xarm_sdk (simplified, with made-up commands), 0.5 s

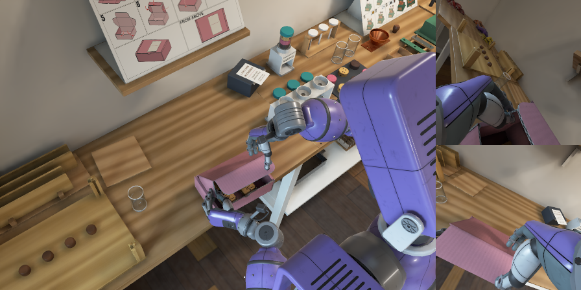R 424 -49 199, -27 13 -95, 95 -15 -28, 62, tips 15 8 125, 21 85 125, 4 85 125, -13 86 122. L 448 103 117, 90 -36 -25, -35 -93 10, 0, tips 15 -40 124, 22 -51 125, 4 -53 125, -12 -51 121. Base. Camera 19 439 1121, 46 -37 -81, -61 -79 2
right.set_servo_cartesian([424.2, -49.4, 198.7, -163.4, -5.0, 79.6])
right.set_gripper_position(548)
right.move_thumb(14.6, 8.2, 124.5)
right.move_index(20.9, 85.1, 125.0)
right.move_middle(4.0, 85.1, 124.9)
right.move_ring(-12.5, 85.8, 121.5)
left.set_servo_cartesian([448.2, 103.2, 117.4, 157.4, -74.4, 1.3])
left.set_gripper_position(0)
left.move_thumb(14.9, -40.0, 124.4)
left.move_index(21.5, -51.2, 125.0)
left.move_middle(4.4, -53.5, 124.6)
left.move_ring(-12.1, -51.5, 121.1)
base.move(0.0, 0.0, 0.0)

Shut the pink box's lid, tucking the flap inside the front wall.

right.set_servo_cartesian([440.7, -17.3, 174.2, -159.0, -0.2, 86.1])
right.move_index(20.9, 85.9, 124.9)
right.move_middle(3.8, 84.7, 125.0)
right.move_ring(-12.5, 85.6, 121.5)
left.set_servo_cartesian([449.1, 103.0, 113.9, 157.6, -73.6, 0.8])
left.move_thumb(23.8, -80.0, 101.4)
left.move_index(18.5, -26.6, 111.1)
left.move_middle(4.4, -44.5, 120.6)
left.move_ring(-11.5, -45.2, 118.4)
